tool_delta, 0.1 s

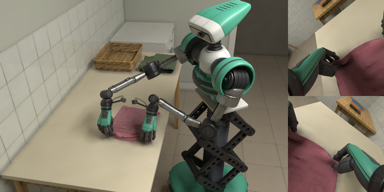R -226 1027 1309, 12 99 4, -21 7 -98, 4, tips 16 34 125, 22 53 126, 5 54 125, -13 48 122, -27 49 110. L -32 1030 1263, -7 99 11, 22 -9 97, 1, tips 19 -44 122, 28 -60 125, 3 -60 125, -12 -54 122, -28 -55 109. Base. Camera 1046, -2 52 86, 100 4 0

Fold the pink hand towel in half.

R500500503500500500496t505543477i497475488m500488494r500500500l500500500 L500501503500499500499t501470483i491522491m501514494r500502500l500501500 B500500500
